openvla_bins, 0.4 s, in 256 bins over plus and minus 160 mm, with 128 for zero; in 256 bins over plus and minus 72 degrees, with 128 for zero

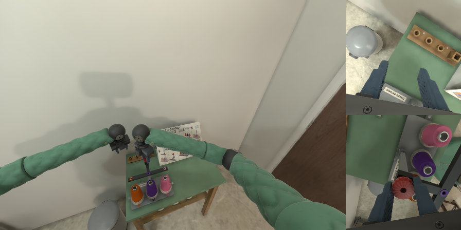R -160 265 693, 0 84 54, 77 34 -54, 31. L -344 234 781, -18 68 71, 80 -32 51, 47. Camera 886, 0 -84 -54

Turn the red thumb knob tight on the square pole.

128 128 128 129 173 156 99 128 128 128 128 128 128 109
